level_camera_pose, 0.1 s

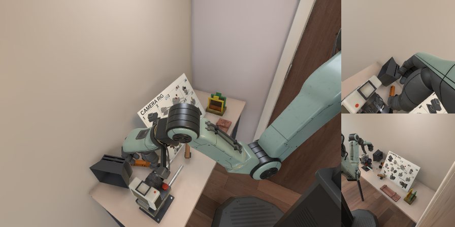R -138 452 313, -9 99 13, -93 -13 34, 48, tips 19 21 149, 27 90 150, 6 85 150, -16 86 145. Base. Camera 704, -6 63 77, 100 10 0
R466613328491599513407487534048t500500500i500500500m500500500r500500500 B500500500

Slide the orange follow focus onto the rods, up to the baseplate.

R463615333490599512418485554035t500510500i500493500m500497500r500497500
